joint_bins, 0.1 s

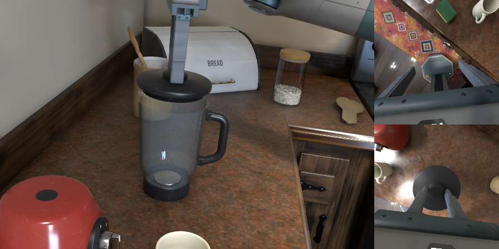R joints 102 81 -81 101 -85 110 -129, 477 -579 265, 0 -1 -100, -50 -87 1, 50. L joints 109 12 -85 112 -70 91 -79, 440 -46 280, 0 0 -100, 0 -100 0, 128. Torso joints 783. Camera 949 68 510, -57 -72 -40, -80 59 9

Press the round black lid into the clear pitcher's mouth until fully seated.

128 128 128 128 128 128 128 79 128 128 128 128 128 128 128 255 128
